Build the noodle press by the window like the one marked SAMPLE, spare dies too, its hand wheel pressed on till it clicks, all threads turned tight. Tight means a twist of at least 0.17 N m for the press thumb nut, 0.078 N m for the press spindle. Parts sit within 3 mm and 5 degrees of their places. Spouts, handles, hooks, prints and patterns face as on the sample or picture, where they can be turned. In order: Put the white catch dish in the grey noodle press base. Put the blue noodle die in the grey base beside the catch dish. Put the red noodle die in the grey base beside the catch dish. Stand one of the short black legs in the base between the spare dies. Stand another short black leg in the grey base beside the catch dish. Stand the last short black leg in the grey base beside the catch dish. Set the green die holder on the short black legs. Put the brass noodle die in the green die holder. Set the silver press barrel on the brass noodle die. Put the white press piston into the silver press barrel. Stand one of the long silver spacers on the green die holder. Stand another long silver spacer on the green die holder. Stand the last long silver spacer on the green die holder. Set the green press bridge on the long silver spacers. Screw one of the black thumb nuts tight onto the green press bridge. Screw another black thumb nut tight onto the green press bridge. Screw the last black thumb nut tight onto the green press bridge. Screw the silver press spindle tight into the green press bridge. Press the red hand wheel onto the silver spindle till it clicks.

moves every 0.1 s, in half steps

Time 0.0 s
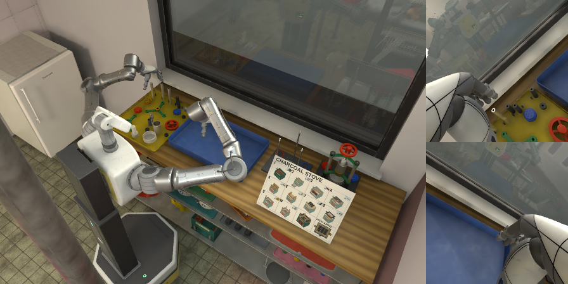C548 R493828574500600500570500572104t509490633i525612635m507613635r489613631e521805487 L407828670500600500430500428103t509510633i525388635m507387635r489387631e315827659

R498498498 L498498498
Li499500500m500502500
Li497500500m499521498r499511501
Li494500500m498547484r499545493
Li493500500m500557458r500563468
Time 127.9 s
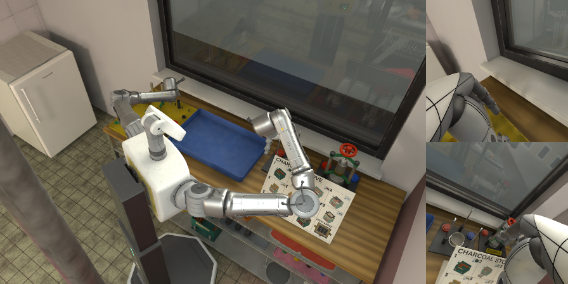C548 R566789509500600500582500558104t509490633i525612635m506613635r489613631e578765417 L437875702532592522556500417022t514476634i517422635m507453580r489456571e370812609

L498558498e518536498
L498536498e514522500
L498516496
L498504496
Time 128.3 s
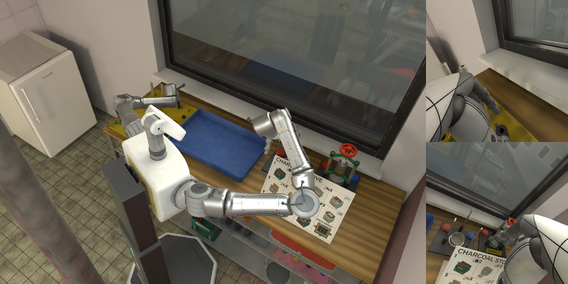C548 R566789509500600500582500558104t509490633i525612635m506613635r489613631e578765417 L436884702532592522556500417022t514476634i517422635m507453580r489456571e372817609

hold
hold
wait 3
L498494498
hold
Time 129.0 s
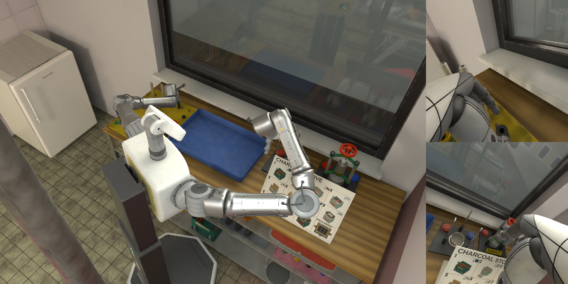C548 R566789509500600500582500558104t509490633i525612635m506613635r489613631e578765417 L436884702532592522556500417022t514476634i517422635m507453580r489456571e372817609

hold
hold
Le505490507
Le504462515
L500496496e508446521
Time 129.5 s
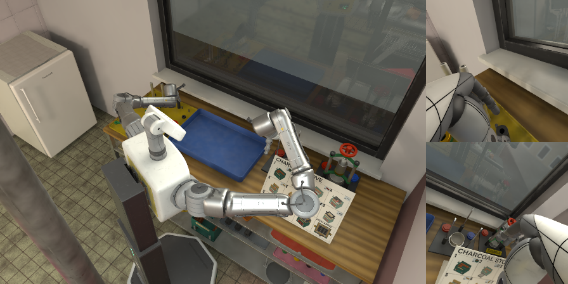C548 R566789509500600500582500558104t509490633i525612635m506613635r489613631e578765417 L436884702532592522556500417022t514476634i517422635m507453580r489456571e372813610

Le512446521
Le518448522
Le520452520
Le518456516
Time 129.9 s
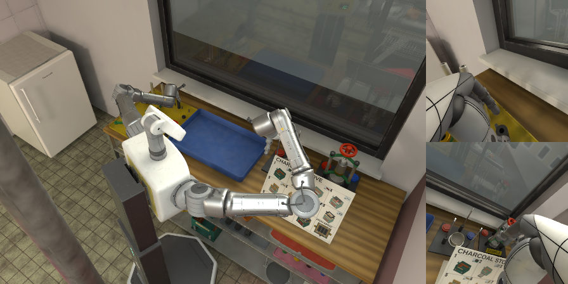C548 R566789509500600500582500558104t509490633i525612635m506613635r489613631e578765417 L436884702532592522556500417022t514476634i517422635m507453580r489456571e375802614

Le519462514
Le523460515
Le521470512
hold
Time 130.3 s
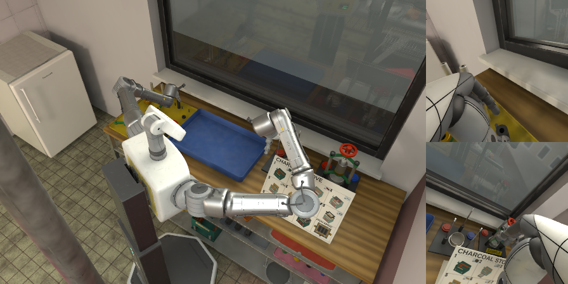C548 R566789509500600500582500558104t509490633i525612635m506613635r489613631e578765417 L436884702532592522556500417022t514476634i517422635m507453580r489456571e378793616

L498498498
hold
hold
hold
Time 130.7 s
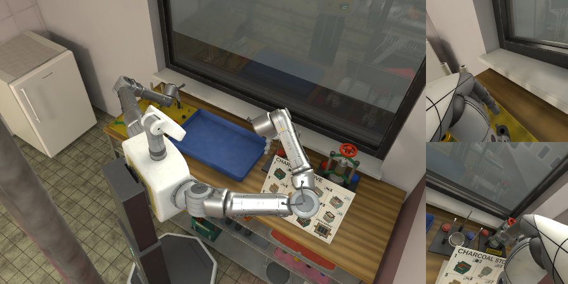C548 R566789509500600500582500558104t509490633i525612635m506613635r489613631e578765418 L436884703532592522556500417022t514476634i517422635m507453580r489456571e378793617

L498514496
L498530496500502500500
L498536496
L498530496t500498500i499501500
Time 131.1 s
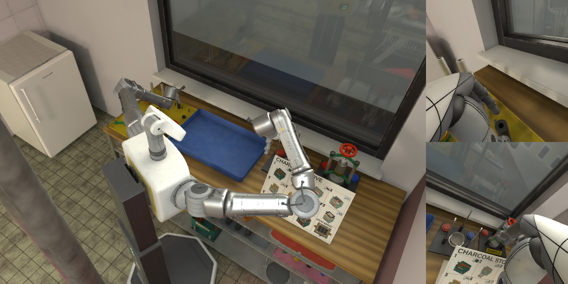C548 R566789509500600500582500558104t509490633i525612635m506613635r489613631e578765417 L436889702533592521555500417022t514476634i517422635m507453580r489456571e379797617

L498522496t501495500i500504500
L500510498i500505500
L500502498t501496500i500505500
Lt501496500i500505500
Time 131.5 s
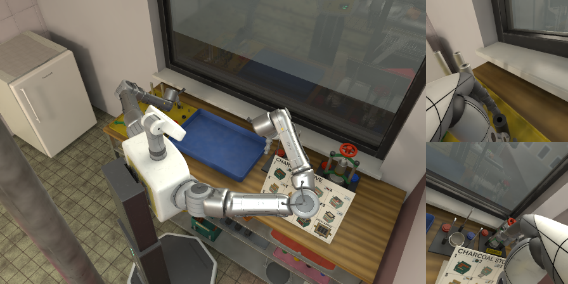C548 R566789509500600500582500558104t509490633i525612635m506613635r489613631e578765417 L436893702533592522555500417015t515471634i517426635m507453580r489456571e380800616

Li500505500
Lt501496500i500505500
Lt501496500i500505500
Li500505500
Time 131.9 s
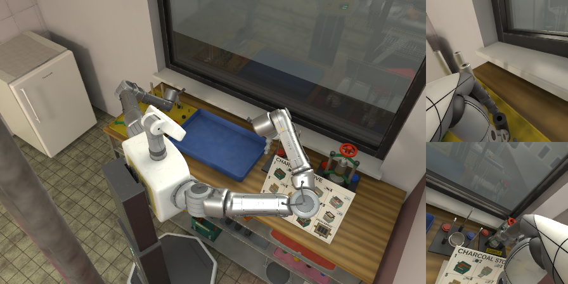C548 R566789509500600500582500558104t509490633i525612635m506613635r489613631e578765417 L436893702533592522555500417008t516467634i517432636m507453580r489456571e380800616

Lt500497499i500504499
Lt501487496i502513495m500500498r500500498
Lt502478492i504521491m500500496r500500497
L500494496t502475491i504523491r500500497
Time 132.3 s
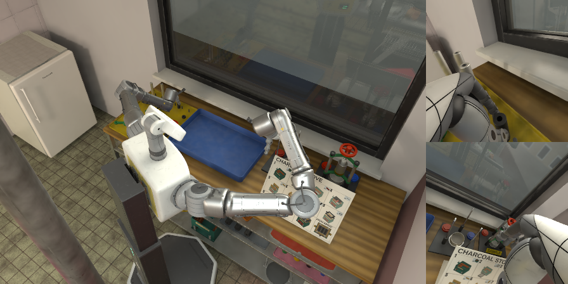C548 R566789509500600500582500558104t509490633i525612635m506613635r489613631e578765417 L436893702533592522555500417006t516466634i517434635m507453578r489456569e380800616

L500478496500506500500t502475491i504523491m500500497r500500497
L505460494500516500500t502476491m500500497r500500497
L518446484500526500500t502476491m500500497r500500497e488454501
L531440473500532500500t502476491m500500497r500499497
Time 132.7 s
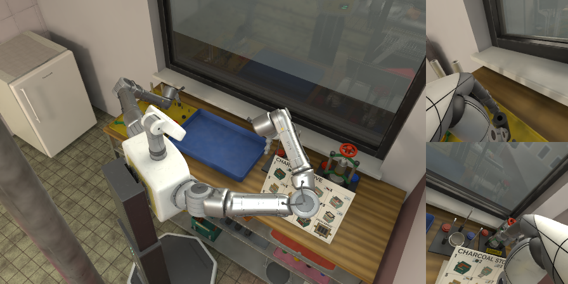C548 R566789509500600500582500558104t509490633i525612635m506613635r489613631e578765417 L438887701534592518546500411005t516465634i519434635m507453574r489456565e377794616

L535438472500536500500t502477491m500500497r500499497
L535442472500540500500t503477491m500500497r500499497
L535446474500540500500t503477491i502524490m500500497
L533448475500540498500t503477492m500499497r500499498
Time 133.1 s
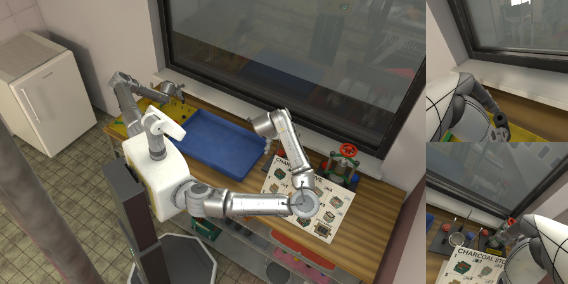C548 R566789509500600500582500558104t509490633i525612635m506613635r489613631e578765417 L446875695537592508521500402005t516465633i519434635m507453570r489455562e374784615

L531450477500540498500t503477492
L529450477500540500500t503477491m500499499r500498499
L529450477500540500500t503477491m500499499
L531452477498540498500t503477491
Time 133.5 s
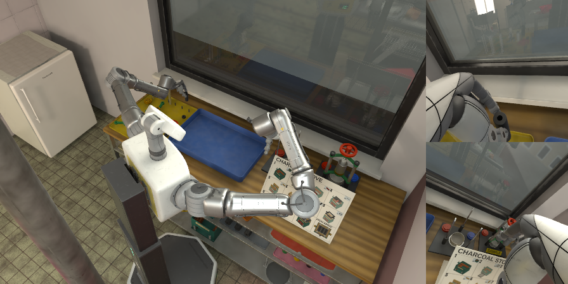C548 R566789509500600500582500558104t509490633i525612635m506613635r489613631e578765418 L452865690538592497492500400006t516465633i519434635m507452568r489453560e372776614

L531454477500538498500t504477491
L528454479500538500500
L528456479500540502500
L529454477500540500500
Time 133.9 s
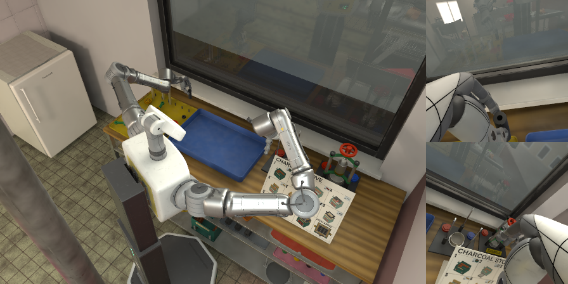C548 R566789509500600500582500558104t509490633i525612635m506613635r489613631e578765417 L458857686537592487468500405006t516465633i519434635m507451567r489453560e374769614

L529454475500540500500
L531454473500540502500
L533452473500540502500
L533452473500540502500
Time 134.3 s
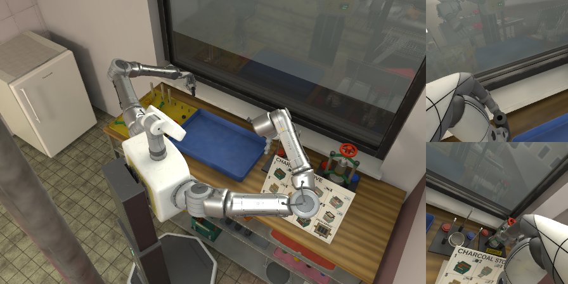C548 R566789509500600500582500558104t509490633i525612635m506613635r489613631e578765418 L465847681531592477440501420006t516465633i519434635m507451567r489453560e377765614

L535450474498540502500
L535450472498542500500e531504513
L537446472498542500500
L538442470500540500500
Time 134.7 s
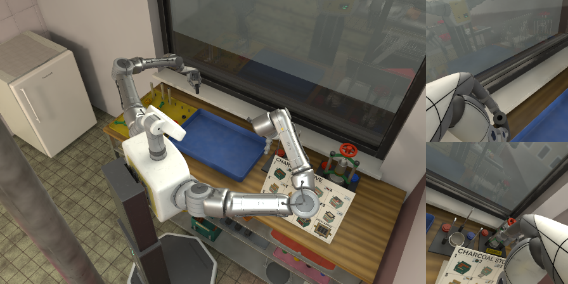C548 R566789509500600500582500558104t509490633i525612635m506613635r489613631e578765418 L472836676523592469419501441006t516465633i519434635m507451567r489453560e382765616

L540442468500538502500
L538444470500536502500
L533452475498528500500
L524464481498518500500
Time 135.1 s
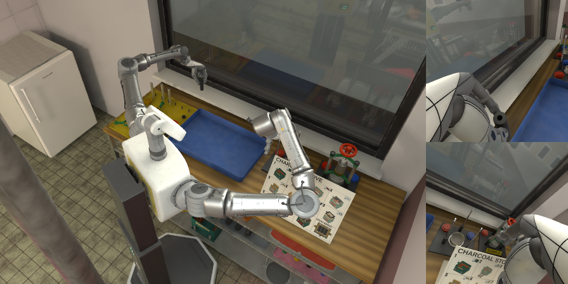C548 R566789509500600500582500558104t509490633i525612635m506613635r489613631e578765417 L480825670514592464407500463006t516465633i519434635m507451567r489453560e388766619

L511480487t506477492
L503490494500502500500
L498496496t506477492
Lt506477491
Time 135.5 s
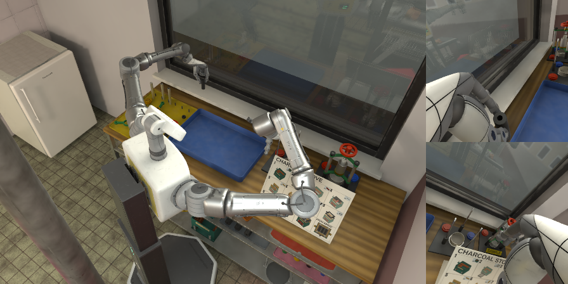C548 R566789509500600500582500558104t509490633i525612635m506613635r489613631e578765418 L481823669513592463406500467006t516465633i519434635m507451567r489453560e390766619

Lt507477491 B500500499
Lt507477491 B500496491
Lt507477492 B499490476
Lt507477492 B498483458
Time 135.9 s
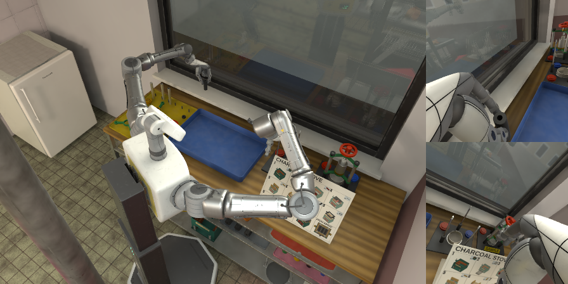C548 R568789504500600499583500555104t509490633i525612635m506613635r489613631e577765411 L488824667512592462405500470006t516465633i519434635m507451567r489453560e395766619

Lt507477492 B497478445
Lt507477491 B497474436
Lt507477491 B497473433
Lt508477491 B497474435
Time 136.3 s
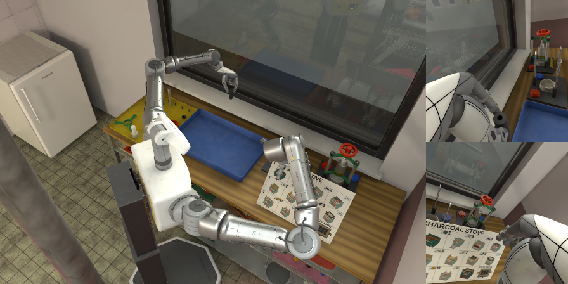C548 R578789468500600500592500540104t509490633i525612635m506613635r489613631e569766377 L528823643505592461401500487006t516465633i519434635m507451567r489453560e427766614

Lt508477491 B497477443
Lt508477492 B498482456
Lt508477492 B498489472
Lt508477492 B499495487
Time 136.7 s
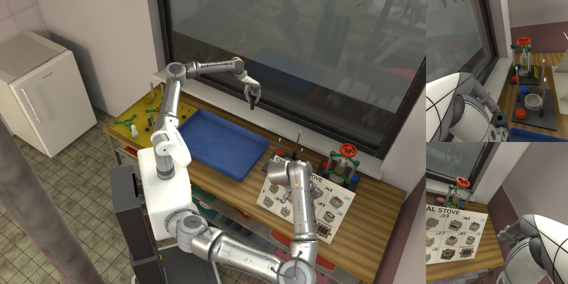C548 R580789442500600500596500527104t509490633i525612635m506613635r489613631e560765353 L553823621499592461400500500006t516465633i519434635m507451567r489453560e450766606

Lt508477491 B501495486
Lt508477491 B504490473
Lt509477491 B505483456
Lt509477491 B505477443
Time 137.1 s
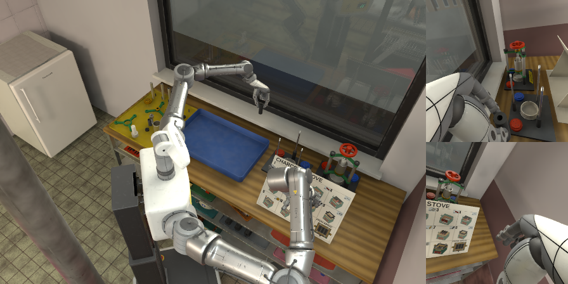C548 R580789431500600499598500520104t509490633i525612635m507613635r489613631e554766340 L568824611497592460400500508006t516465633i519434635m507451567r489453560e464766601

Lt509477492 B506473435
Lt509477492 B506473432
Lt509477492 B506475436
Lt509477491 B504479445
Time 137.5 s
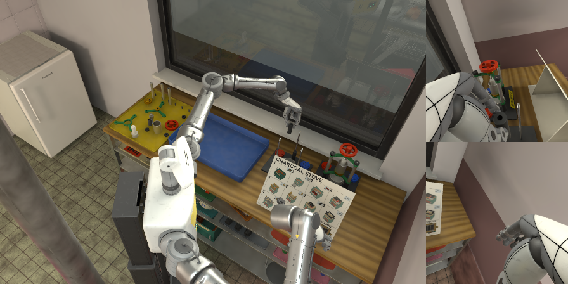C548 R579789390500600500600500500104t509490633i525612635m506613635r489613631e536765310 L602823570489592463404500527006t516465633i519434635m507451567r489453560e498766583

Lt509477491 B504484460
Lt510477491 B502491476
Lt510477491
Lt510477491
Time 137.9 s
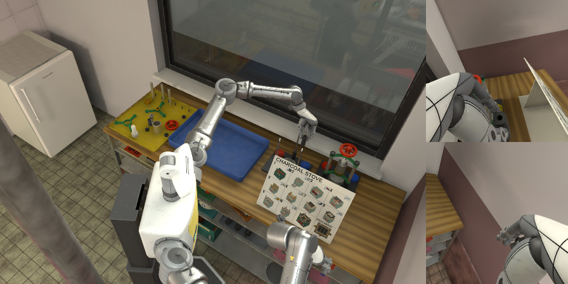C548 R576789375500600500600500492104t509490633i525612635m506613635r489613631e527765299 L613823553486592464406500535006t516465633i519434635m507451567r489453560e511766574

Lt510477492
Lt510477492
Lt510477491
Lt510477491
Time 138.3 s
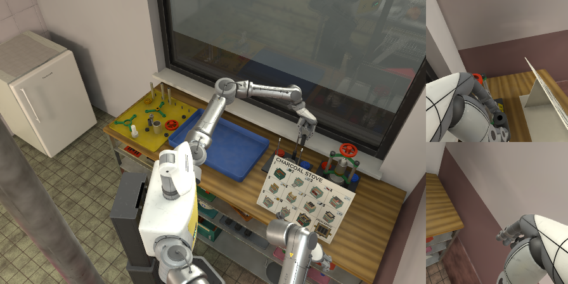C548 R576789377500600500600500493104t509490633i525612635m506613635r489613631e527765299 L613823554486592463406500535006t516465633i519434635m507451567r489453560e511766574

Lt510477491
Lt511477491
Lt511477491
Lt511477491
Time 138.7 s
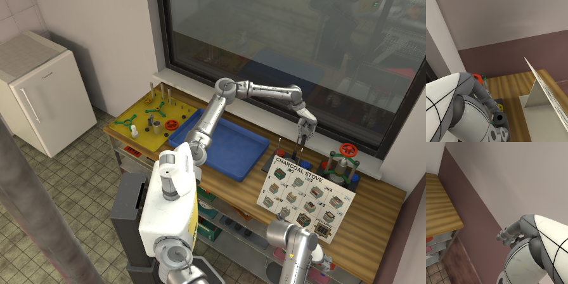C548 R576789377500600500600500493104t509490633i525612635m506613635r489613631e527765299 L613823554486592463406500535006t516465633i519434635m507451567r489453560e510766574

Lt511477491
L503506494t511477491
L505514494t511477491
L504520496t511477491
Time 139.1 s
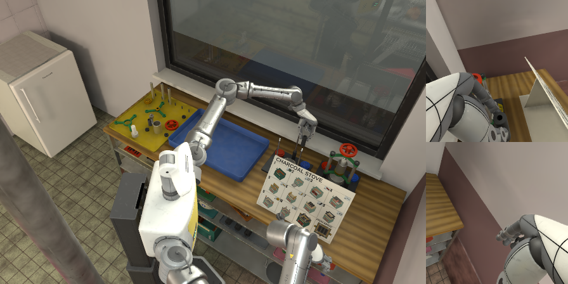C548 R576789377500600500600500493104t509490633i525612635m506613635r489613631e527765299 L614825554486592463406500535006t516465633i519434635m507451567r489453560e511767574

L500520498t512477491
L498512500t512477491
Lt512477491
Lt512477491
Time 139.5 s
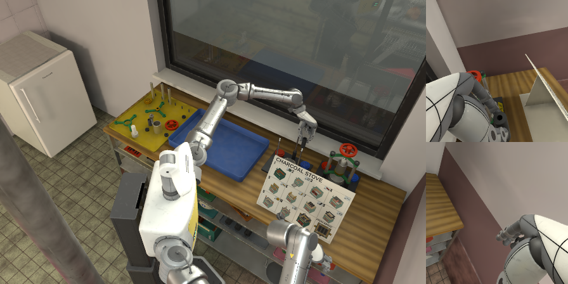C548 R576789377500600500600500493104t509490633i525612635m506613635r489613631e527765299 L614828554486592463406500535006t516465633i519434635m507451567r489453560e512768574

Lt512477491
Lt512477491
Lt512477491
L498500498t512477491
L496504496502500498500t512477491
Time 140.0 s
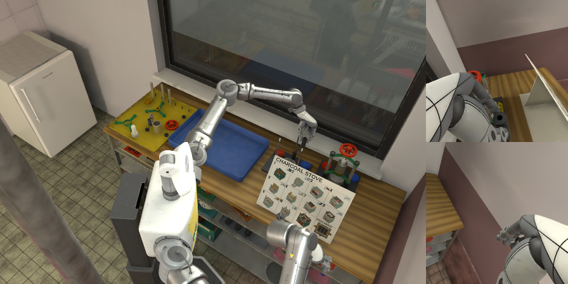C548 R576789377500600500600500493104t509490633i525612635m506613635r489613631e527765299 L614828554486592463406500535006t516465633i519434635m507451567r489453560e512768574

L496508496t512477491
L496510498t512477491
L498512498t512477491
L498514498t512477491
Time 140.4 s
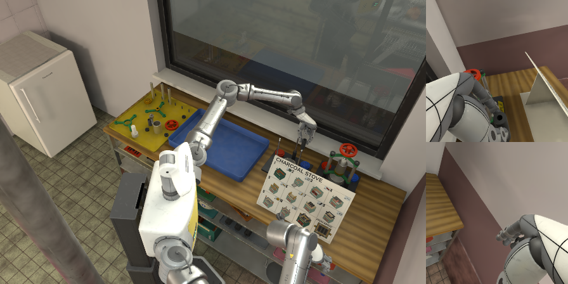C548 R576789377500600500600500493104t509490633i525612635m506613635r489613631e527765299 L614831554487592464406500535006t516465633i519434635m507451567r489453560e512769574

L498514498t512477491
L496512498t512477491
L496508498t512477491
Lt512477492
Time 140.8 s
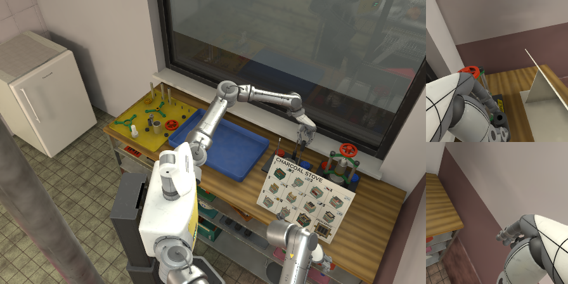C548 R576789377500600500600500493104t509490633i525612635m506613635r489613631e527765299 L614834554487592464406500535006t516465633i519434635m507451567r489453560e512770574

Lt512477492
Lt512477491
Lt512477491
Lt512477491
Lt512477491
L498496496t512477491
